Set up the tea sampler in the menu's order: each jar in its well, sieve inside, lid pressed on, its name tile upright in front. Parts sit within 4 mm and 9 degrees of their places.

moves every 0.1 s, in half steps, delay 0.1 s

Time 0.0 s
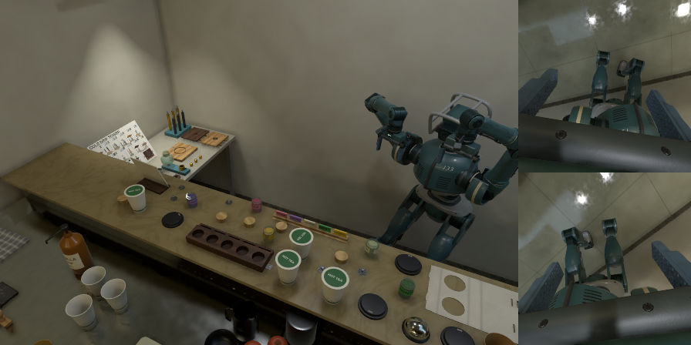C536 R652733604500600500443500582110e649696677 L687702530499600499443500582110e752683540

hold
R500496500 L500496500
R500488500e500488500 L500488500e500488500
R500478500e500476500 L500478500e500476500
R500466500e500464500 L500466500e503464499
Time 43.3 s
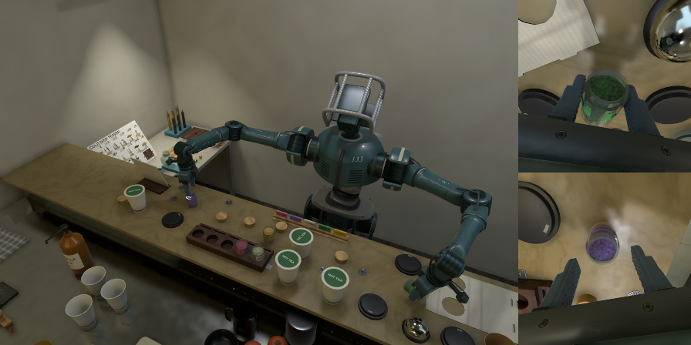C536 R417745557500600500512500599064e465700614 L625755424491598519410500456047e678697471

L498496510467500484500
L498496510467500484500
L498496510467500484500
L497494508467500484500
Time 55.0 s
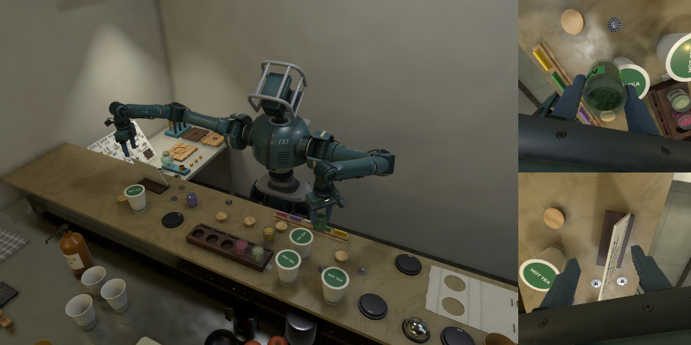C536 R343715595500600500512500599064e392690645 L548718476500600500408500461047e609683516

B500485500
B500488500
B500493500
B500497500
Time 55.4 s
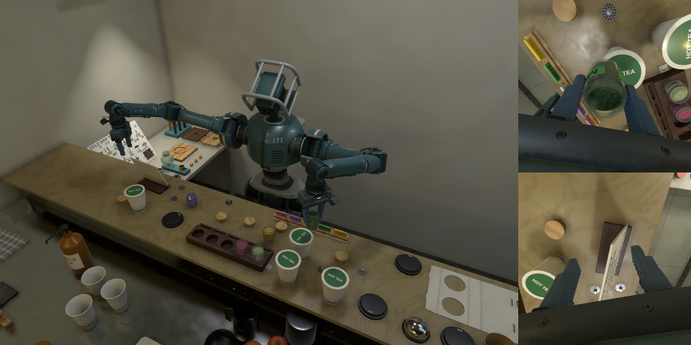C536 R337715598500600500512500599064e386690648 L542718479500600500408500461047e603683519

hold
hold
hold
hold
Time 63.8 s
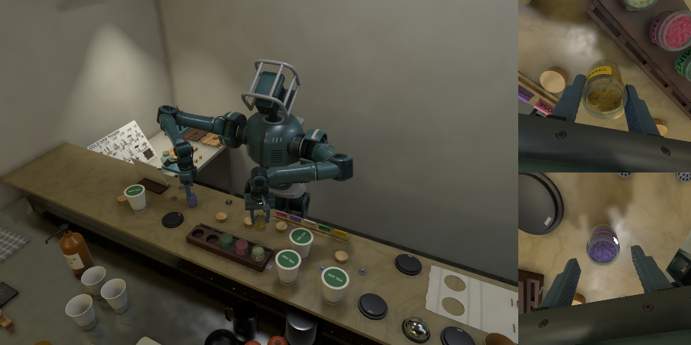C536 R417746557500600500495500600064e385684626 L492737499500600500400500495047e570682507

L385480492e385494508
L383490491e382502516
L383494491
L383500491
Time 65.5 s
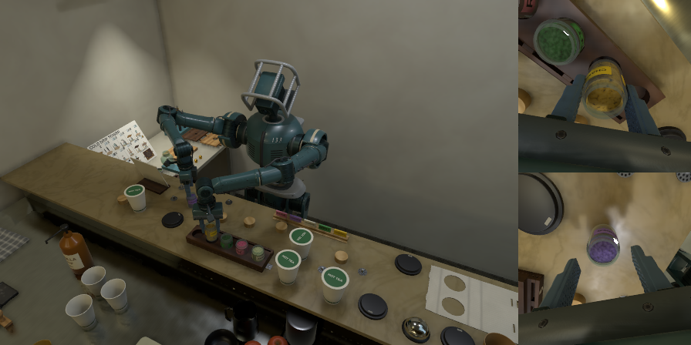C536 R417746557500600500495500600064e385684626 L446748496500600500400500495047e518692517

L500534500
L501528502
L501516502
L500506500
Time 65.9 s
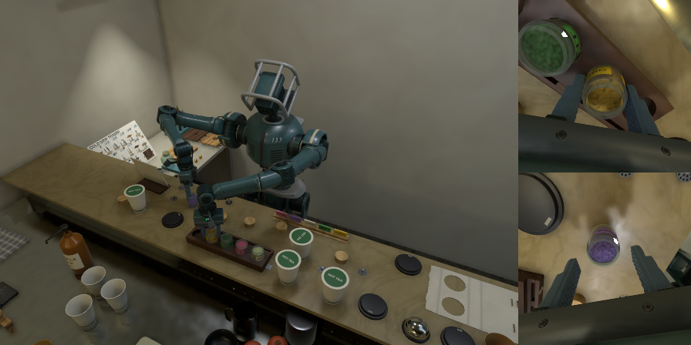C536 R417746557500600500495500600064e385684626 L446755496500600500400500495047e518696517

hold
hold
R501518497 L500502500500500500510
R502536495 L500500500500500500509
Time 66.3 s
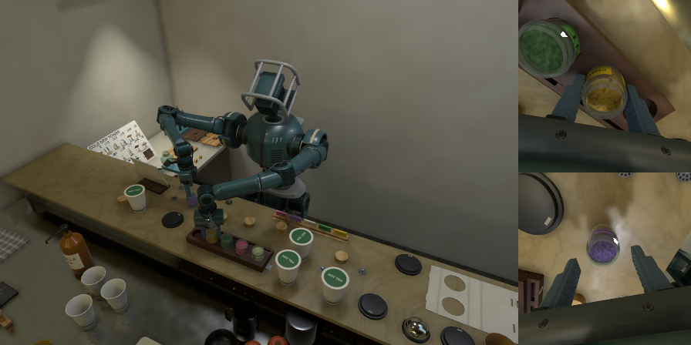C536 R417746557500600500495500600064e385684626 L446755496500600500400500495047e518696516

R503548496501500502500
R501550497 L500496500
R500544500 L500480500
R500530500500500500474 L500464500
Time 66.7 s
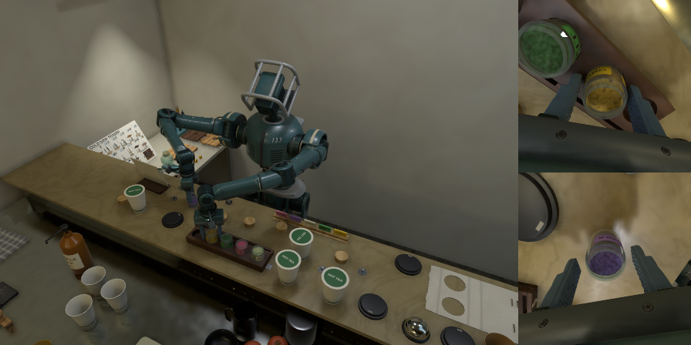C536 R417755556500600500495500600064e385687623 L446755496500600500400500495056e518696516

R500514500 L498448501
R501506502 L500444500
L500452500
L500468500
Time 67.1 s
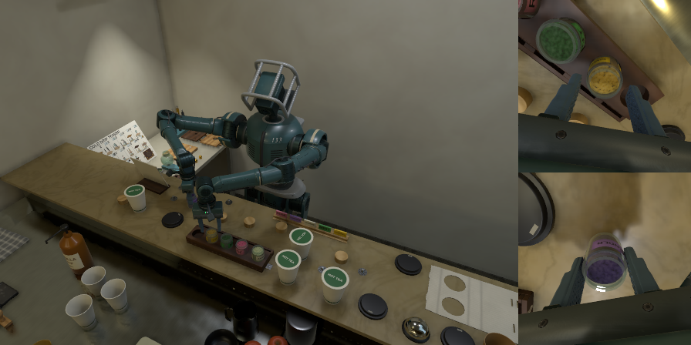C536 R417758557500600500495500600047e384689623 L446745496500600500400500495056e518691517

L500484500
hold
R500500500500500500500
hold
R500498500 L500498500500500500470
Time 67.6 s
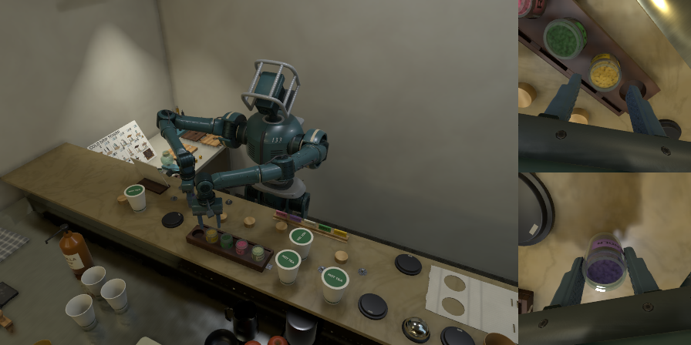C536 R417758557500600500495500600047e384689623 L446742496500600500400500495056e518689518

R501480497 L502478499
R503458492500498500500e506478499 L510456497
R509436473500492500500e511466483 L535442489500498500500
R515428450500486500500e517464460 L566444479
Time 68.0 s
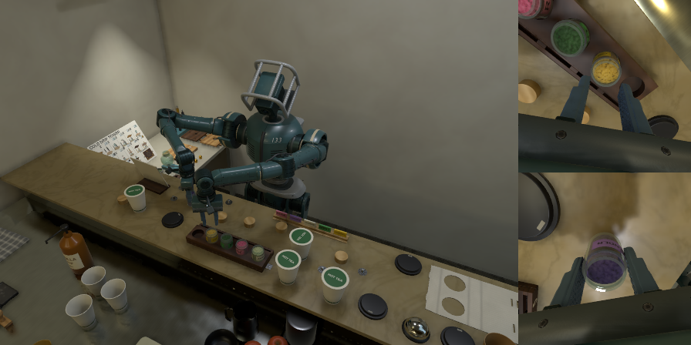C536 R417753556500600500494500600047e385687623 L447736495500600500400500495031e518687519

R521442424500478500500e525468431 L590466469500496500500e592464464
R527462408500474500500 L602490466500494500500
R527476400500472500500 L606504466502494499500
R526478399500472500500 L606506466502494499500
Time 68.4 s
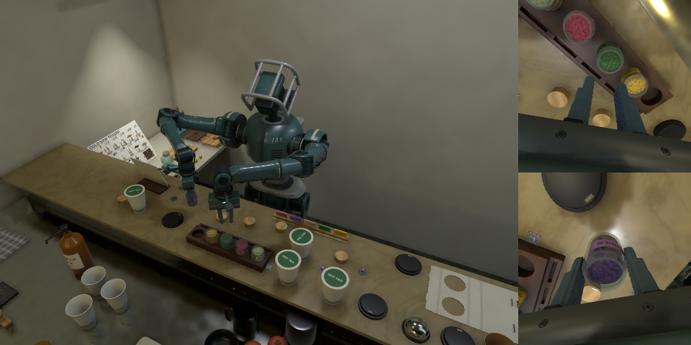C536 R422742539500600500479500598047e390680610 L466730489500600500400500492026e535681512

R527480400499472498500 L606504466500496500500
R527480400497472499500 L606504466500496500500
R527480400498472501500 L607504467500496500500e594500494
R526486403498472501500 L606504466502494499500
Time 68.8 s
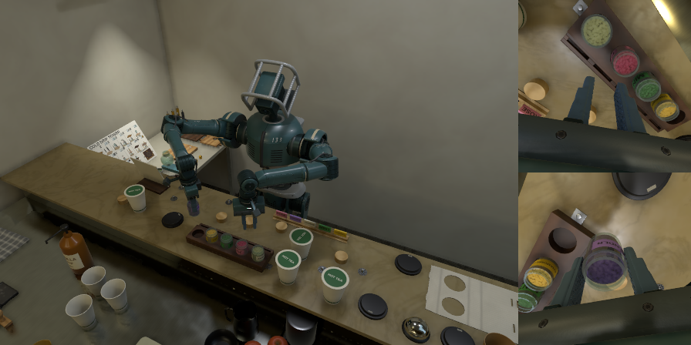C536 R428738519500600500459500591047e399680591 L488731482499600500401499489026e557681507

R520510420500478500500 L606504466502494499500
R514534443498484501500 L606506466
R505542470498492501500 L604504466499496498500
R501534488 L604502466499494498500
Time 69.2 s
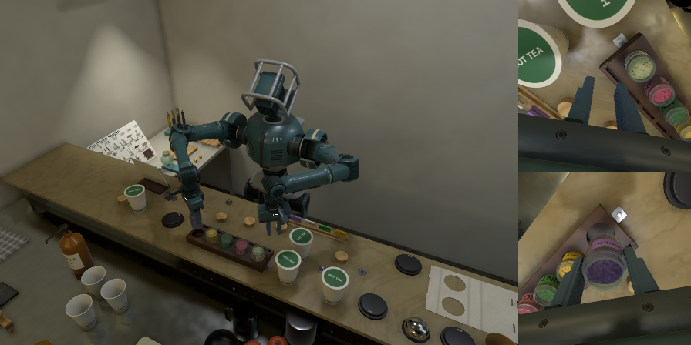C536 R432741504500600500446500584047e410684577 L510732475499600500401499486026e575683508

R497518499 L605502468500494500500e571510520
R500508500 L604504466500496500500
L604508466500496500500
L604514466500494500500
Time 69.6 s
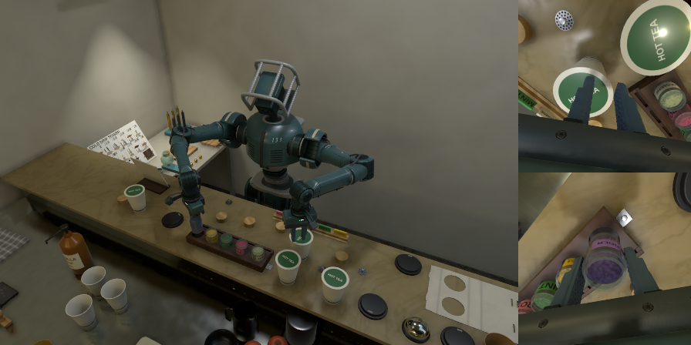C536 R432745503500600500446500584047e411686576 L532733468499600500402499482026e590686512

L594532469
L581552474499496498500
L556570482
L533576490
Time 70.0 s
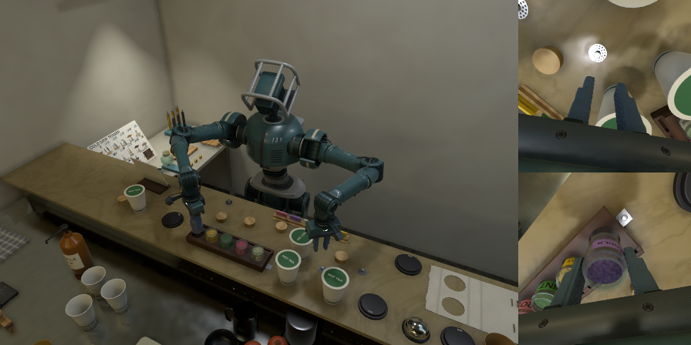C536 R432745503500600500446500584047e411686576 L550741461500600500402500478026e601691516

L513562495e508514503
L504542498
L498518501500500500500
hold
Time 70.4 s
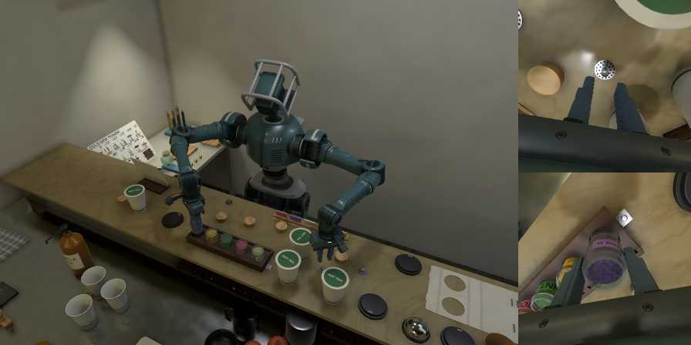C536 R432745503500600500446500584047e411686576 L553752460500600500402500479026e604695517

hold
R500512500e502498499
R500526500
R500530500
R500528500
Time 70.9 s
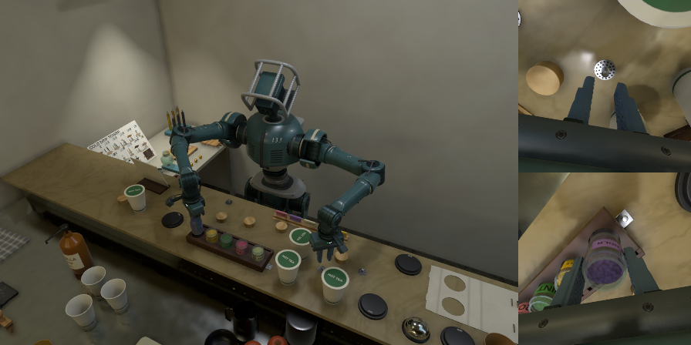C536 R432747503500600500446500584047e411686575 L553752461500600500402500478026e604696517

R498528501
R498530501
R500528500
R500522500
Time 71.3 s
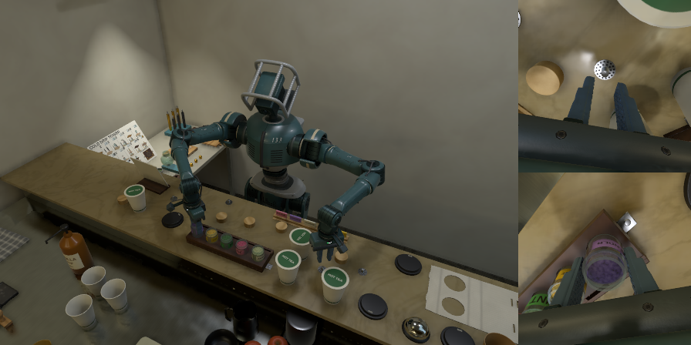C536 R432753503500600500446500584047e410689575 L553752461500600500402500478026e604695517

R500514500
hold
hold
R500504500
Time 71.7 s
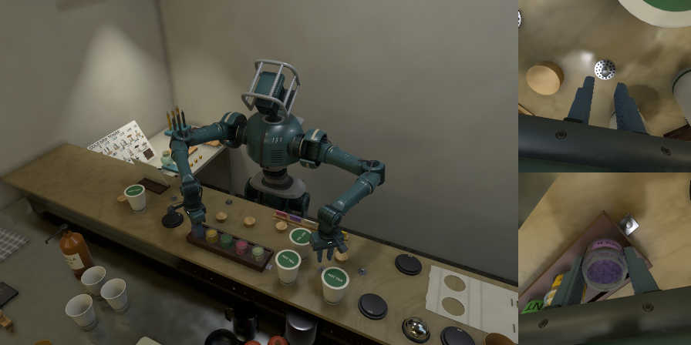C536 R432756503500600499446500584047e410691575 L553752461500600500402500478026e604695517

R500504500502500499510 L500504500
R500502500500500500509 L500516500
R500500500 L500530500
R500496500500500500500 L500542500
R500494500 L498546501
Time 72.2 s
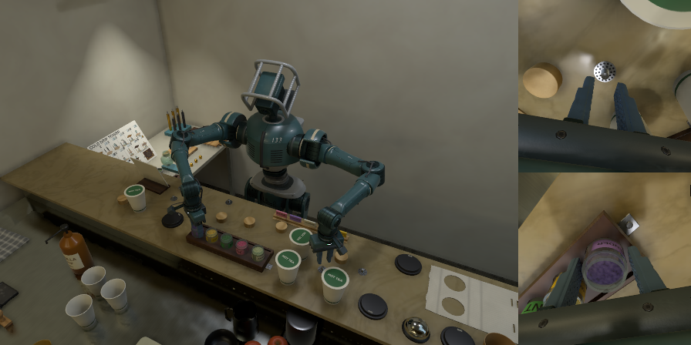C536 R432756503500600500446500584056e410691575 L553755461500600500402500478026e604696516

R500482500 L498540501
R500464500 L500528500500500500474
R500448500 L500514500
R502442499
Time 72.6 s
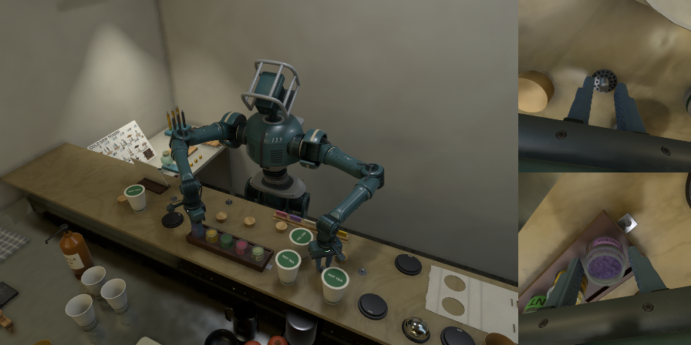C536 R432752503500600500446500584056e410689575 L553763461500600500402500478024e603699516

R503452501
R500468500
R498484501
R500496500
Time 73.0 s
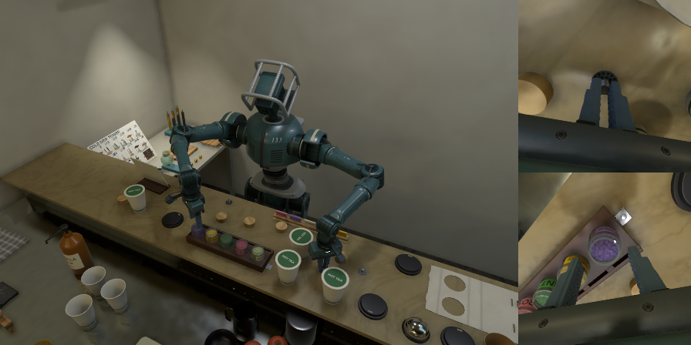C536 R432743503500600500446500584056e411685576 L553764461500600500402500478010e603699516

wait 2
R500500500
R500496500500500500470 L500496500
R499478503 L500478500
R496458509 L500454500
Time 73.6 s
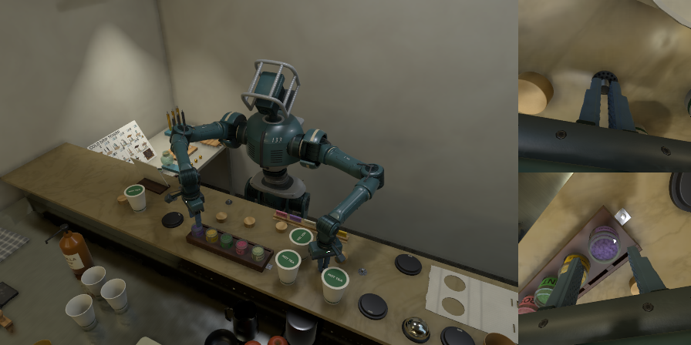C536 R432742503500600500446500584051e411685576 L553763461500600500402500478010e603699516

R485446537 L494424501
R476450567498500501500e457462560 L486404503500502500500e491466500
R464472588497500504500 L471396504500504500500e479458495
R461500599 L456400507500508500500
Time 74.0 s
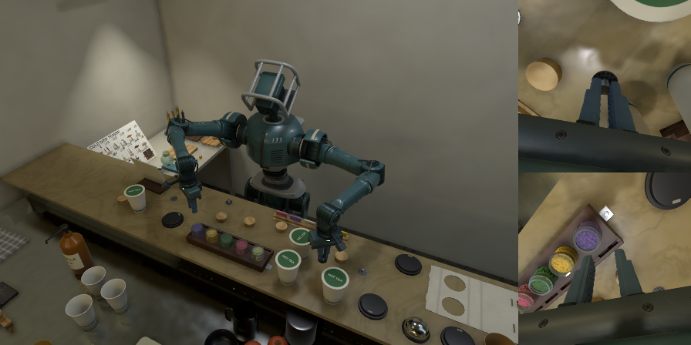C536 R428732512499600499446500584026e407679583 L551747461500600500402500479010e603695516

R460514602499500503500 L438414510502510499500
R458516603499500503500 L423428513502512499500
R459516604499500503500 L409444515500514500500
R459516604500500504500 L399458518500516500500
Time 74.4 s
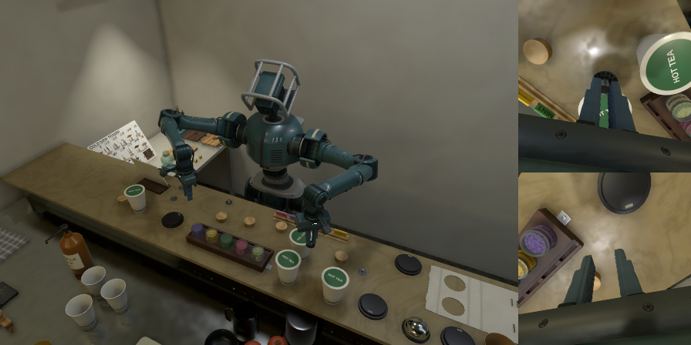C536 R420734533497600497446500584026e394678602 L537730463500600501401500487010e594687513

R461516603500500504500e466518603 L394472517500518500500
R461516603499500503500e473524609 L392484517500518500500e420476485
R461516603499500503500 L392488517498518501500
R461514603499500503500 L393494519498518501500
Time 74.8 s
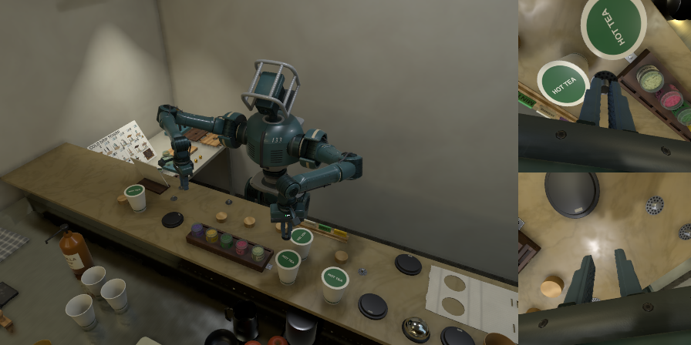C536 R412737555494600496446500584026e386682624 L515724467500600501400500499010e579682509

R458514603499500503500 L398516517501518502500
R460516602499500503500 L411540515501514502500
R461518603500500504500 L438562510500510500500
R463520598500500504500 L464570505498506501500
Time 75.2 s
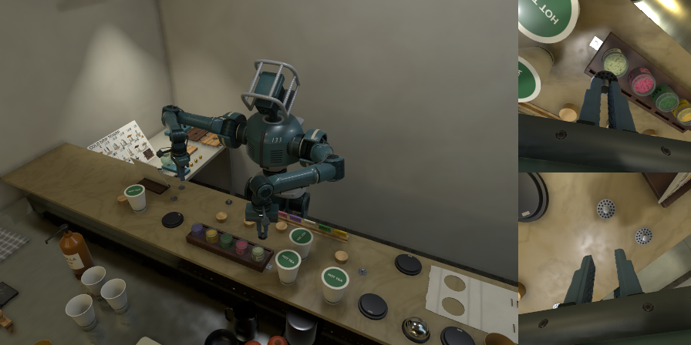C536 R403740576492600494446501584026e384694648 L495729471500600501401500511010e562682507

R470536581499500503500 L486560503
R479552556 L496542502
R488552529501500502500 L500520500
R494538510 L502508499
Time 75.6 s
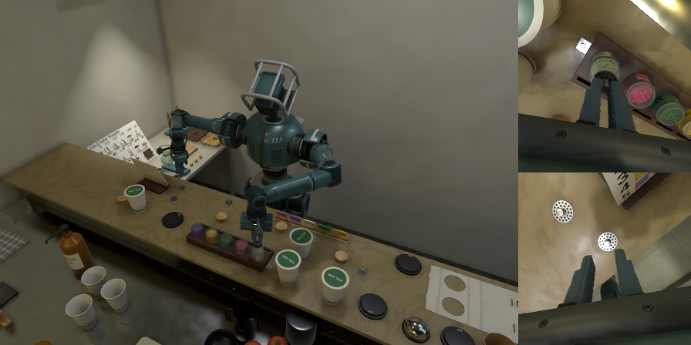C536 R398748591490599493446501584026e389709666 L492740471500600500401500512010e559687505

R498520501
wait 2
R500500500
L500502500
L500512500
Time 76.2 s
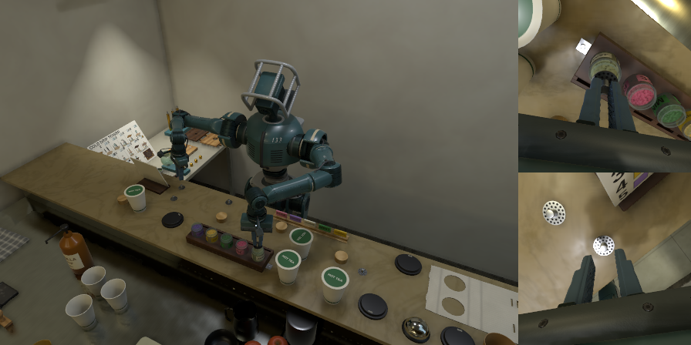C536 R397752591490599493446500584026e390710668 L492740471500600500401500512011e560687505

L498522501
L498526501e499506498
L500522500e499504498
L500520500e499504498
